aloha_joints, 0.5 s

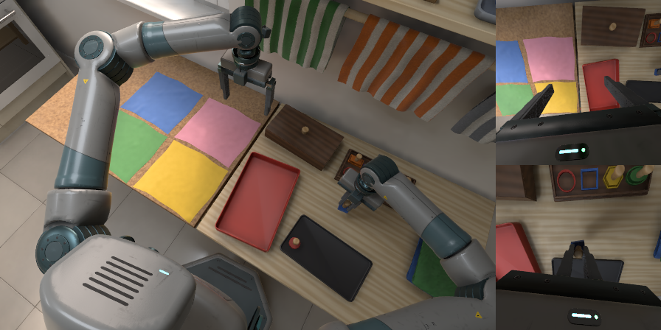R joints 86 54 -93 113 -94 86 -104, 551 -298 875, -1 0 -100, -29 -96 0, 21. L joints 107 26 -90 89 105 -98 63, 633 117 1095, 0 0 -100, 0 -100 0, 128. Torso joints 668. Base. Camera 151 -128 1779, 39 19 -90, 44 -90 -1
[1.870, 0.460, -1.567, 1.546, 1.834, -1.712, 1.107, 1.00, 1.509, 0.943, -1.619, 1.966, -1.636, 1.497, -1.819, 0.16, 0.668, 0.000, 0.000, 0.000]

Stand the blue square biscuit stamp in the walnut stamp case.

[1.870, 0.460, -1.567, 1.547, 1.834, -1.712, 1.107, 1.00, 1.506, 0.823, -1.589, 1.534, -1.613, 1.498, -2.070, 0.13, 0.668, 0.000, 0.000, 0.000]
